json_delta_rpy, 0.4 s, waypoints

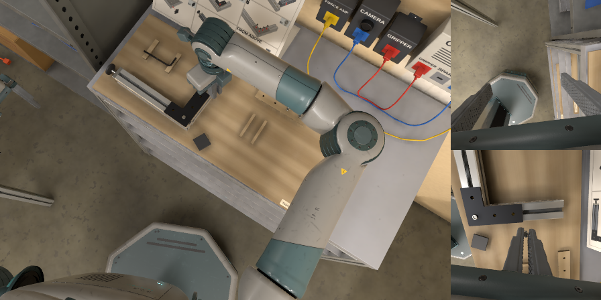R 621 -107 943, 0 0 -100, 77 -63 0, 9. L 421 331 1040, 0 0 -100, 91 -42 0, 128. Base. Camera 240 -182 1867, 24 2 -97, 15 -99 1

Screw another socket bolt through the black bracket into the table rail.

{"right": {"position": {"x": -5.7, "y": 40.5, "z": -12.6}, "rotation": {"roll": 0.5, "pitch": -0.2, "yaw": 7.0}, "grip": 0.00}, "left": {"position": {"x": 0.1, "y": 0.2, "z": -0.2}, "rotation": {"roll": 0.0, "pitch": -0.1, "yaw": -0.2}}, "base": {"forward": -0.2, "left": 0.2, "turn_left": 0.0}}
